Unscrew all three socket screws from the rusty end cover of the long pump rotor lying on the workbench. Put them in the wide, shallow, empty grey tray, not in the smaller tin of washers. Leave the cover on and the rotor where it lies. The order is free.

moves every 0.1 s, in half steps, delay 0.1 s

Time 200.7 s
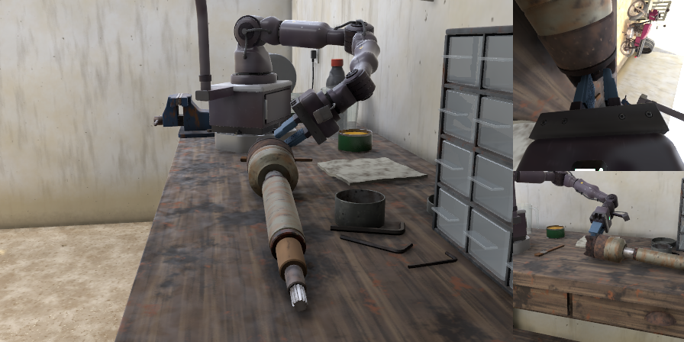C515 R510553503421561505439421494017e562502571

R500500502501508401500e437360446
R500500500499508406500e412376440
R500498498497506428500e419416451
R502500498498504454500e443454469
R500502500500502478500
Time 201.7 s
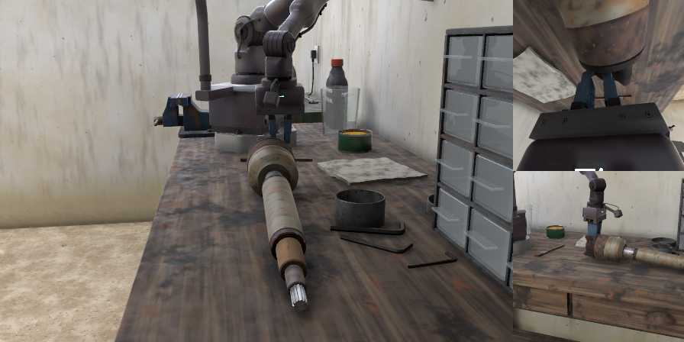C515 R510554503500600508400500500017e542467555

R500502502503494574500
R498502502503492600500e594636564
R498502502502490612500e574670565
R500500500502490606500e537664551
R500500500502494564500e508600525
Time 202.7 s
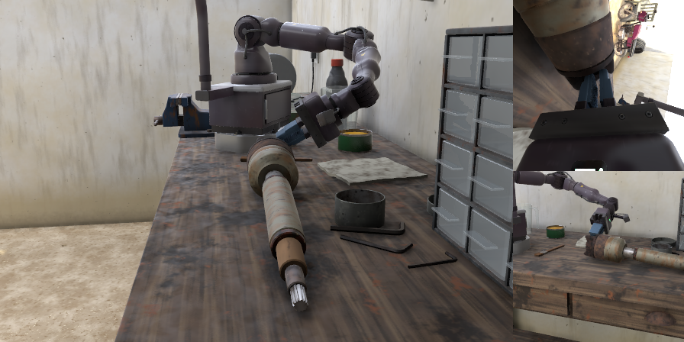C515 R510553503414551504448415494011e562505572

R502498500502506436500
R502498502500508412500
R500500502499508404500e437360446
R500500500499508408500e414382442
R502500498499506428500e419418451
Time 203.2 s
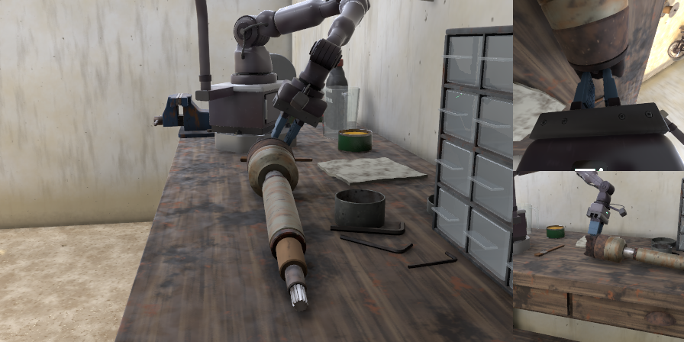C515 R510554503462592508408462497017e554479563

R502500498498504452500e441454467
R500502500500502478500
R500500500501500494500
hold
hold
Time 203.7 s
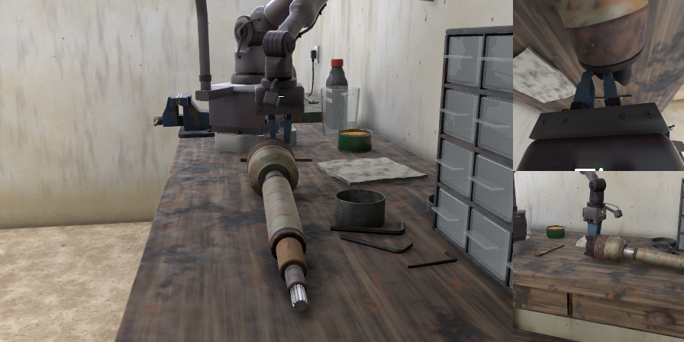C515 R510554503501600509400501500017e541467555

R498502502500498520483
R498502502500496544500
R500502500501494574500
R498502500501492600500e596636563
R498502500502490612500e576670565
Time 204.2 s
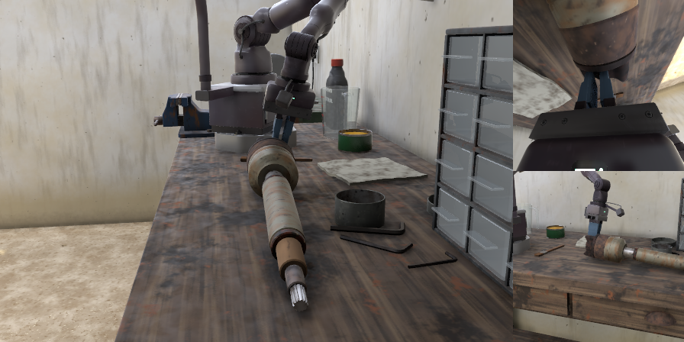C515 R509554503469595509405469498009e552476561

R500500500502490606500e537666549
R500500500500492566500
hold
R498500500502500502500
R500500500
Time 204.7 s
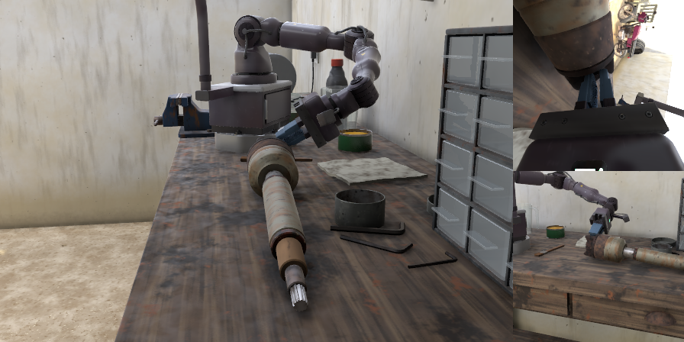C515 R509554503414550504450414494009e562507573

R500500500502500498510
R502500500503502486508
R502500500503502468500
R500498500500504438500
R502498500500508412500e464364457
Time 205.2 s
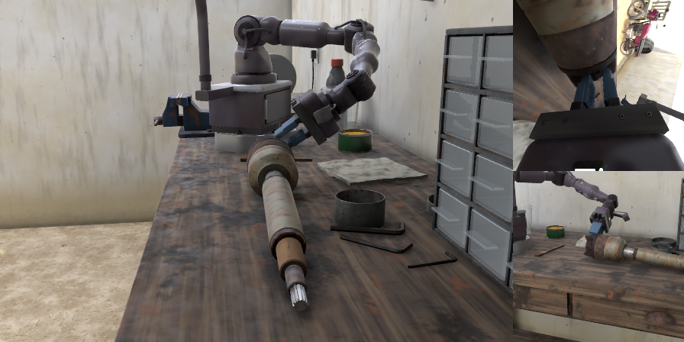C515 R510554503421561505439421493017e562501571

R502500500499510402500e434360444
R500500500499508406500e412376440
R500500500499506428500
R500500498498504454500
R500500500500502478500
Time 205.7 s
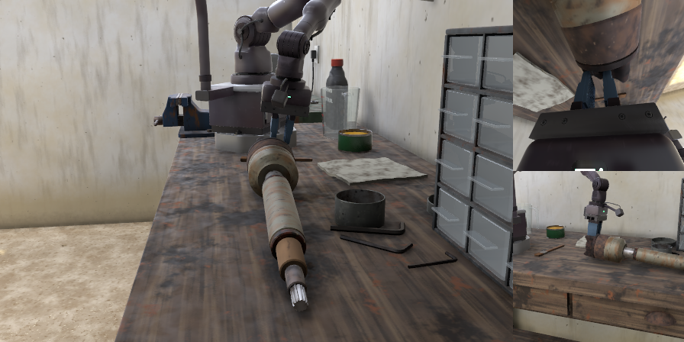C515 R510554503491599509400491499017e545469557

R500500500
R500500500500500500500
hold
R500500500500500504483
R500500500500498520500
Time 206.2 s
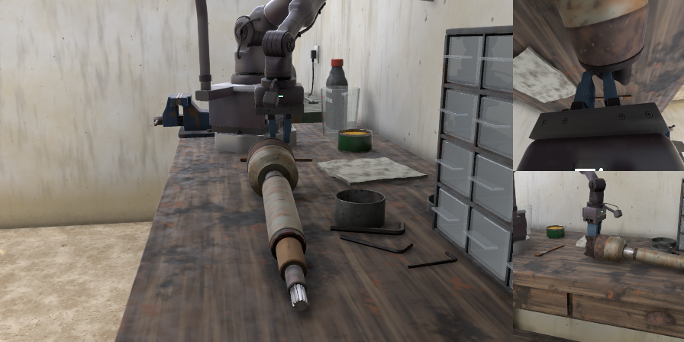C515 R510554503501600508400501500017e541466555

R500502500500496542500
R498502502503494574500e585586548
R498502500503492600500e596636563
R500502500502490610500e574666563
R500502500502490604500e537662549
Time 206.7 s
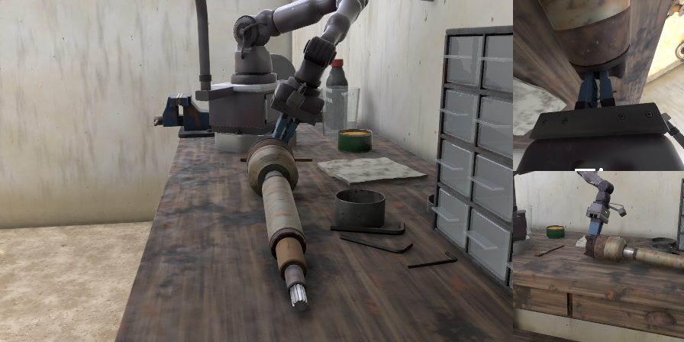C515 R510553503440580507420440496009e561494569

R500500500502494564500e510602525
R500500500502498522500e501534506
R498500500
hold
R498500500502500498510
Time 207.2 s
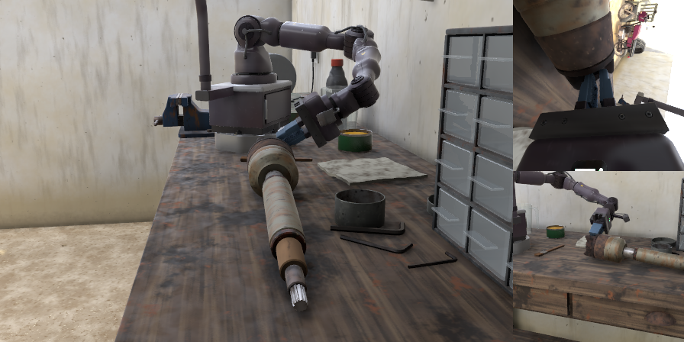C515 R510553503414550504449414494008e562507572

R500500500503500486509
R502500500503502468500
R502500500500506438500
R502498500500508412500e464364457
R500498500499510402500e433358446
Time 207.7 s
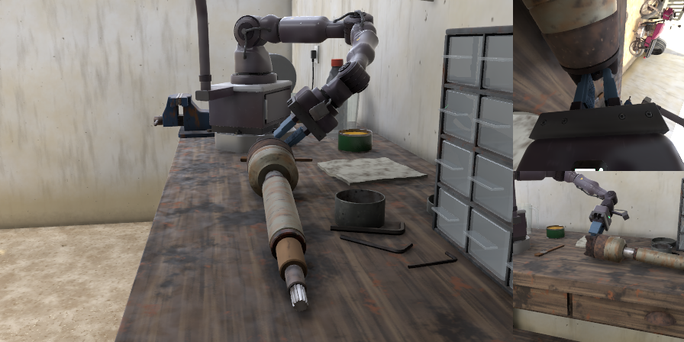C515 R510554503430572506428431494017e561494569

R500500500499508406500e410376440
R500500500499506428500
R502500500498504454500
R502502500500502478500
hold
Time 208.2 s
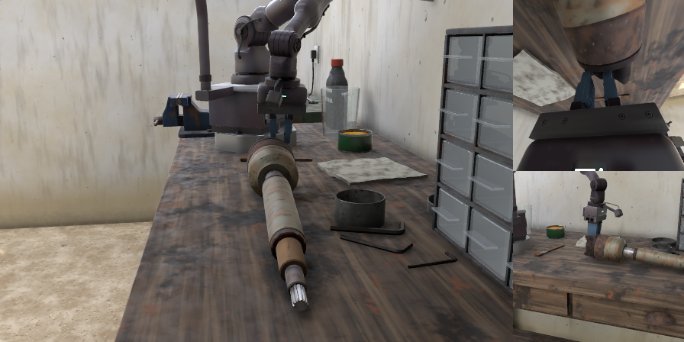C515 R510554503498600508400498500017e542466556

R498500500
hold
hold
hold
R500500500500498520483
R500502500500496544500
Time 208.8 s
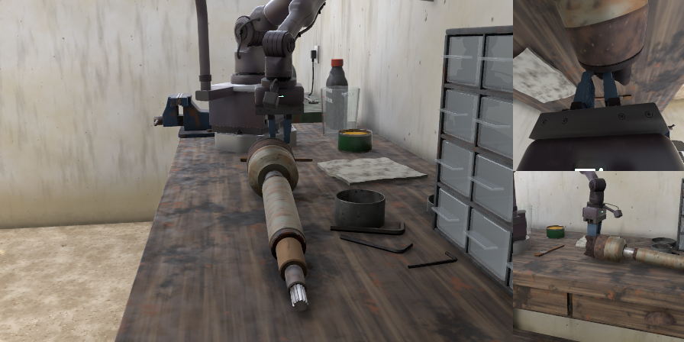C515 R509554503498600509400498500017e541466555

R500502500501494574500
R498502500501492600500e598634563
R498502500502490610500e578670565
R500500500502490604500e541666550
R500500500500494566500
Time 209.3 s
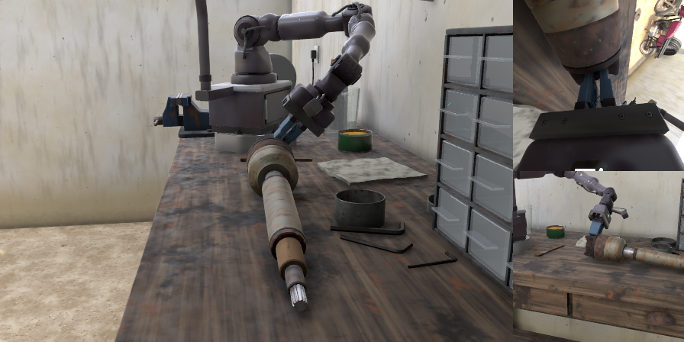C515 R510553503419559505441419494009e562502571

R500500500
R498500500502500502500
R500500500
R500500500502500498510
R500500500503500486508
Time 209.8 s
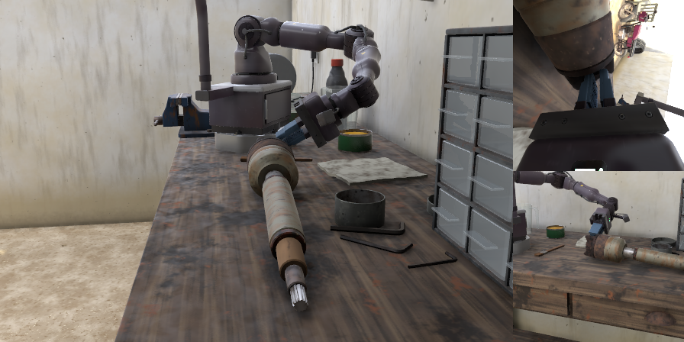C515 R510554503414551504449414493009e562506572

R502498500501502468500
R502498500500506438500
R502500500500508412500
R500500500499508402500e433358444
R500500500499508406500e410380442
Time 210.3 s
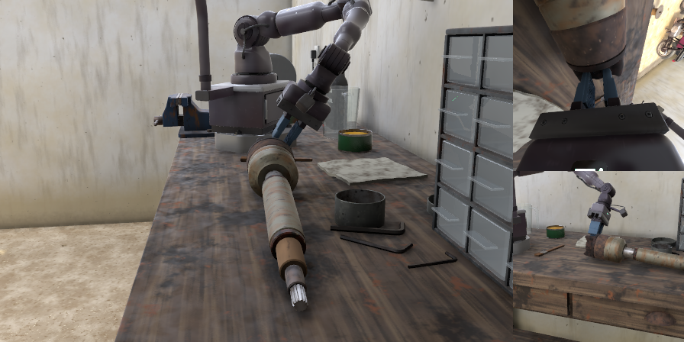C515 R510554503462592508408462497017e554478563

R500500500499506428500
R502500500500504454500
R502500500500502478500
hold
hold
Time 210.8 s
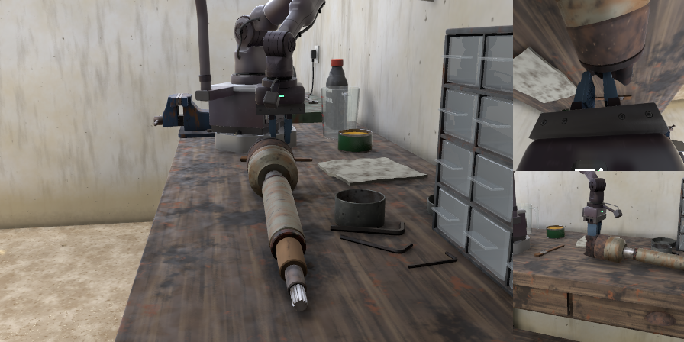C515 R510553503501600508400501500017e540465555

R498500500500498520483
R498502500500496544500
R500502502503494574500e589588550
R498502500503492600500e600638563
R498502500502490612500e578668563
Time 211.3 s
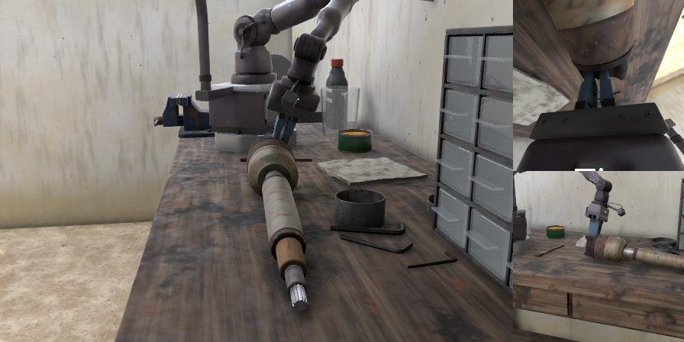C515 R510553503450586508414450496009e557483565

R498500500502490606500e541664548
R500500500502494564500
R500500500502498522500
hold
hold
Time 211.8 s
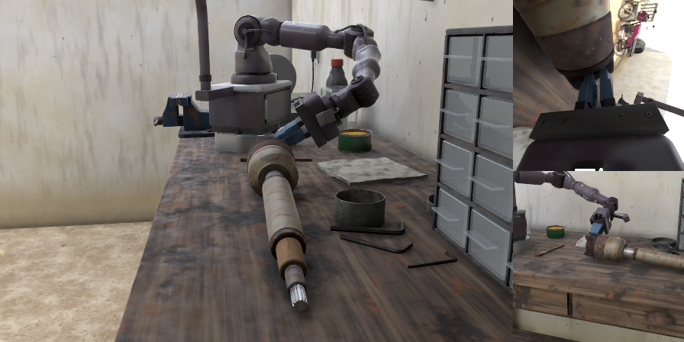C515 R510553503414550504449414493009e562506572

R500500500501500486510
R502500500501502466508
R502500500502506438500
R502498500502508411500e460364456
R500498500499508402500e431358446
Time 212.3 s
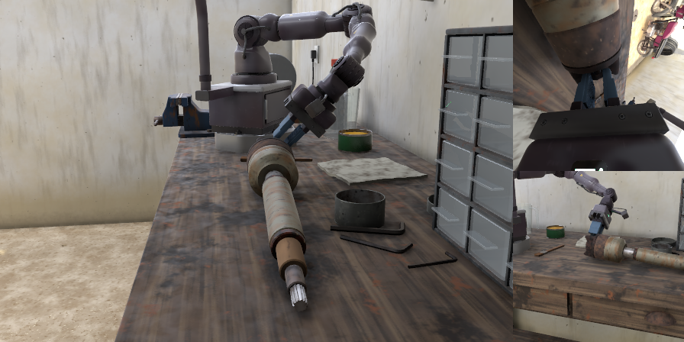C515 R510553503445583508416445495017e558485566

R500500500499508406500e408376440
R500500500499506428500
R502500500498504454500
R502502500500502478500
R500500500
